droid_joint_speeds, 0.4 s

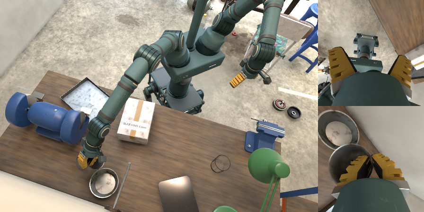R joints 40 41 -29 61 17 24 -84, 461 -829 187, 33 -55 -77, 14 -78 62, 1. L joints -37 25 -3 97 -16 70 42, 464 -30 330, 0 0 -100, 0 -100 0, 87. Torso joints 160. Camera 748 -719 1124, -38 29 -88, 47 88 9

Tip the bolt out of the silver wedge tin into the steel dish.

[-0.21, 0.46, -0.53, -0.47, -0.37, 0.11, 0.24, 1.00, 0.00, 0.00, 0.00, 0.00, 0.00, 0.00, 0.00, 0.00, 0.000]
